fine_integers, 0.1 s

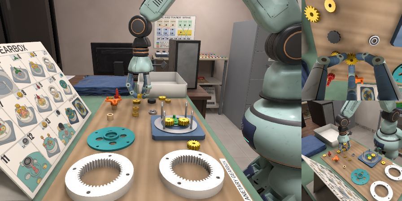R 465 -9 66, 0 0 -100, 21 98 0, 24, tips 0 -21 146, 17 10 146, -17 10 146. Base. Camera 286 726 288, 18 -93 -31, -98 -19 1
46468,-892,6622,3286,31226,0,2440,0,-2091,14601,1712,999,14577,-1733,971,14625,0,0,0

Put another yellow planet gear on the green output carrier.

43369,2232,9677,1812,31372,51,992,0,-1356,14332,729,451,14129,-717,434,14152,-5,-1,0
